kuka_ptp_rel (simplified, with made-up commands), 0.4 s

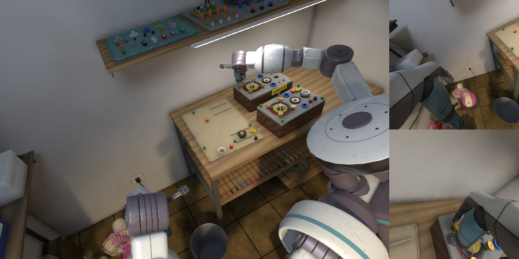R joints 144 51 -105 85 64 -92 95, 882 -453 139, 0 0 -100, 44 -90 0, 16, tips 22 33 154, 23 85 155, 9 54 93. L joints 39 81 40 129 88 -99 33, 515 458 291, 0 0 -100, -100 0 0, 119, tips 21 14 152, 30 -130 154, 6 -130 154. Torso joints 270. Base. Camera 130 503 944, 59 -42 -69, -69 -71 -16

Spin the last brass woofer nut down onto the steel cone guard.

R: PTP_REL {A1 -0.71, A2 -0.30, A3 -0.01, A4 -3.09, A5 -0.35, A6 1.52, A7 -2.30}
R: GRIP(15.0)
L: PTP_REL {A1 -0.35, A2 -0.32, A3 -0.35, A4 -0.31, A5 -0.46, A6 0.28, A7 -0.43}
SET_torso({t1 1.8})
SET_base({forward -0.2, left -0.2, turn_left -0.06})
